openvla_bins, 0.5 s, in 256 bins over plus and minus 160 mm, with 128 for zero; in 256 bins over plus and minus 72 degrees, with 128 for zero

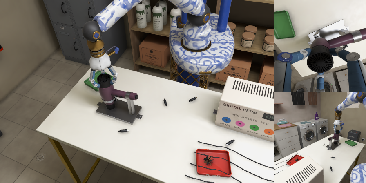R -144 -48 1118, 9 69 72, 21 69 -69, 51, tips 0 -33 146, 29 16 146, -30 18 146. Base. Camera 935, -9 -70 -71

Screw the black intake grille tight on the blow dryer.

128 128 129 134 181 182 65 128 128 128 128 128 128 128 128 128 128 128 128
